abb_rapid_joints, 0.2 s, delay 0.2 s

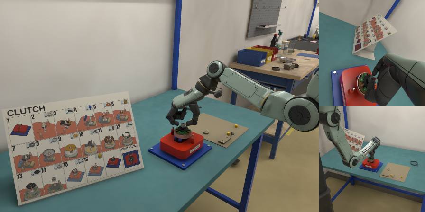R joints -8 14 89 29 -79 -52, 596 183 119, 0 0 -100, 49 87 0, 13, tips 22 34 128, 23 79 130, 7 53 90, -13 48 79. Torso joints 841. Base. Camera -148 694 587, 81 -43 -39, -46 -89 3
MoveAbsJ [-8.1,14.0,88.7,28.9,-79.3,-52.1], vmax, fine, tool0;
g_MoveTo 12.6;
Set_thumb [22.0,34.1,128.4];
Set_index [23.2,79.0,130.0];
Set_middle [7.5,52.6,89.5];
Set_ring [-13.4,48.4,79.4];
Set_torso [841.1];
Set_base [0.0,0.0,0.0];

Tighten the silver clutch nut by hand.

MoveAbsJ [-7.0,26.4,69.8,37.2,-96.1,-87.8], vmax, fine, tool0;
g_MoveTo 12.8;
Set_thumb [21.7,33.5,128.4];
Set_index [22.7,79.4,129.9];
Set_middle [7.4,52.7,89.8];
